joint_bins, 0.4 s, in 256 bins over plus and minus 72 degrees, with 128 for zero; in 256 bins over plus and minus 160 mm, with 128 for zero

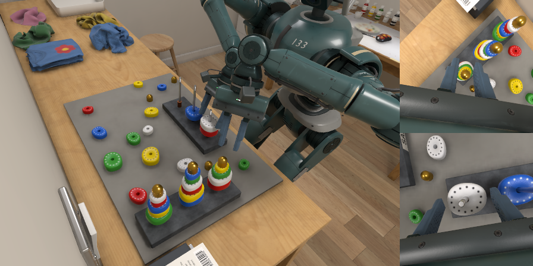R joints 122 3 -115 112 -93 58 95, 393 58 114, 39 11 -92, 26 -97 -1, 77. L joints 123 54 -102 110 -91 101 96, 462 297 253, 29 29 -91, 71 -71 0, 25. Torso joints 318. Base. Camera 716 672 700, -31 -65 -69, -93 37 6

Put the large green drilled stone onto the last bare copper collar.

143 144 140 127 152 146 117 179 112 107 127 112 115 108 113 57 128 128 128 128
